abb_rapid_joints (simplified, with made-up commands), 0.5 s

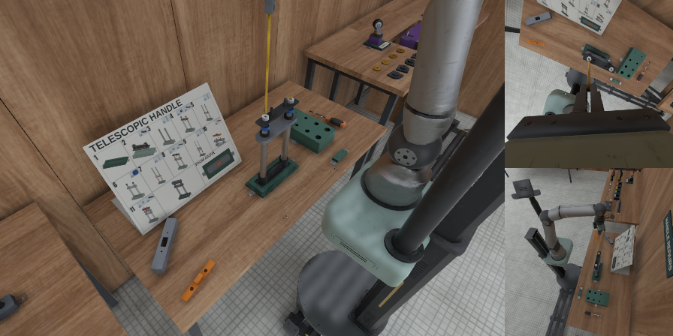R joints -4 5 5 79 0 96 -21, 459 67 1360, 0 0 -100, 50 -87 0, 5. Torso joints 584. Base. Camera -45 653 1633, 46 -49 -74, -72 -69 0
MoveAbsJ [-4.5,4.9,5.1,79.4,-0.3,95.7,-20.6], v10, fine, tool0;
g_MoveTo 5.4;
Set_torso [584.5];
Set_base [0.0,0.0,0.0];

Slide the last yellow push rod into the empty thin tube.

MoveAbsJ [-4.2,4.6,4.9,82.0,0.1,93.8,-20.9], v30, fine, tool0;
g_MoveTo 0.4;
